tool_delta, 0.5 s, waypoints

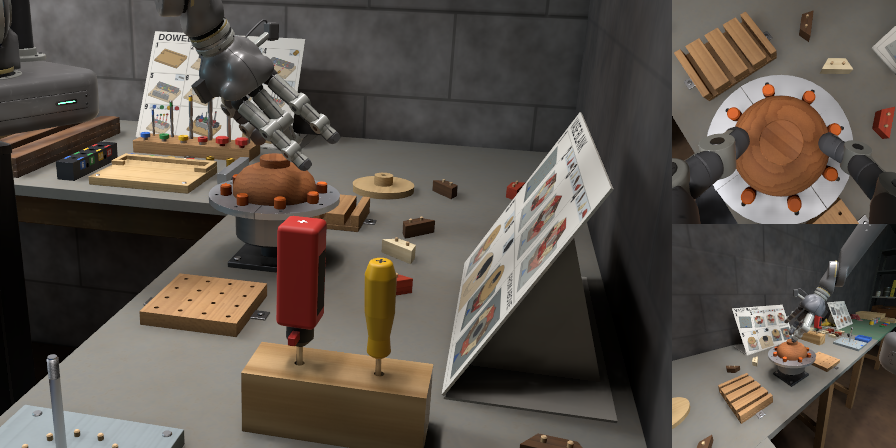R -92 276 1198, 42 84 34, 63 0 -78, 64, tips 0 -44 176, 30 124 157, 0 43 178, -30 124 158. Camera 478, 1 33 95, 100 -3 0

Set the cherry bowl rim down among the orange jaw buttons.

R497500420500500500499t500499500i500500500m500499500r500501499
